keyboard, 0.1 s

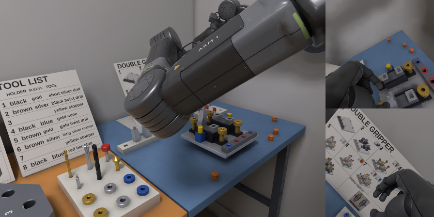R 155 173 997, 0 100 1, -80 0 60, 20, tips 15 29 124, 24 64 126, 6 65 125, -10 41 66, -21 39 59. L 116 253 732, 13 99 -10, -72 2 -70, 16, tips 15 -26 124, 15 -69 125, 6 -44 72, -10 -40 66, -21 -39 59. Base. Camera 425, -2 36 93, 100 4 0

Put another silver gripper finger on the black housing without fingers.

L> a9 r5 w1 q7 middle 0 0 1
